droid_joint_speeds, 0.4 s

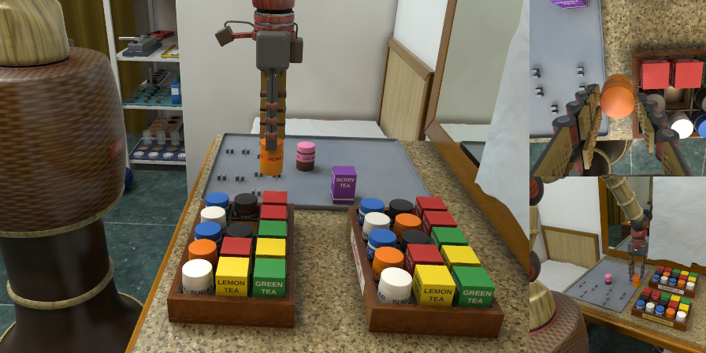R joints 14 16 36 91 1 37 -21, 564 -132 170, 0 1 -100, 10 -100 -1, 39. Torso joints 266. Base. Camera 658 -889 459, -12 89 -44, 99 15 2

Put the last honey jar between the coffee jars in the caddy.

[0.38, 0.03, 0.00, -0.03, -0.02, -0.02, -0.37, 0.72, 0.000, 0.000, 0.000, 0.000]
